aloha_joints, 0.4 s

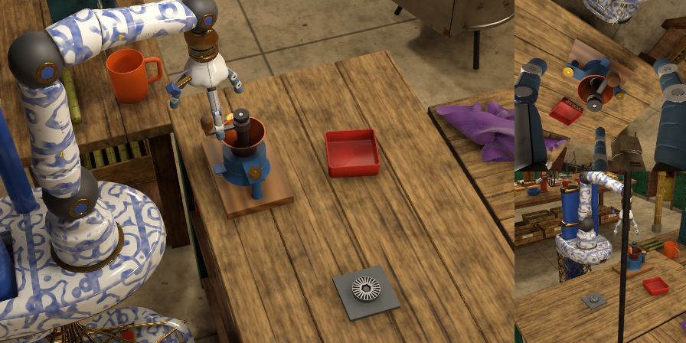R joints -15 -3 3 109 0 75 -72, 381 105 1063, 0 0 -100, 0 100 0, 142, tips 0 -82 147, 71 41 147, -71 41 147. Torso joints 465. Base. Camera 179 -1192 2295, 15 66 -74, 96 -27 -5
[-0.259, -0.060, 0.053, 1.895, 0.003, 1.307, -1.260, 1.00, 0.000, -0.082, 0.147, 0.071, 0.041, 0.147, -0.071, 0.041, 0.147, 0.465, 0.000, 0.000, 0.000]

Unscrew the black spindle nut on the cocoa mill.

[-0.254, -0.057, 0.058, 1.880, 0.003, 1.319, -1.129, 0.97, 0.000, -0.075, 0.147, 0.065, 0.038, 0.147, -0.065, 0.038, 0.147, 0.465, 0.000, 0.000, 0.001]
